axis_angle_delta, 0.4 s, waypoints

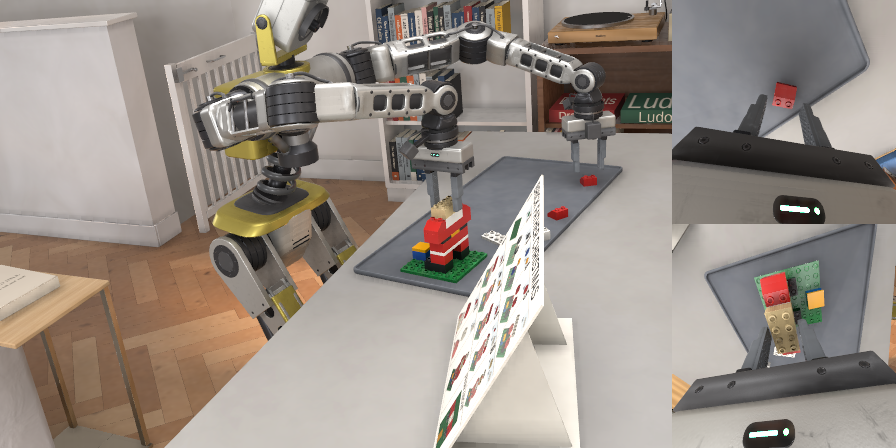R 444 -35 140, 1 0 -100, -100 -3 -1, 38. L 517 469 53, 0 0 -100, 77 64 0, 46. Base. Camera 1234 -1235 717, -62 69 -38, 77 62 -13

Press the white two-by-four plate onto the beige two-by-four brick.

right position: 0.0 0.0 0.5; rotation: -0.51 0.85 0.11 0.1; gripper: 4.6
left position: 0.0 0.0 0.0; rotation: -0.20 0.98 -0.05 0.1
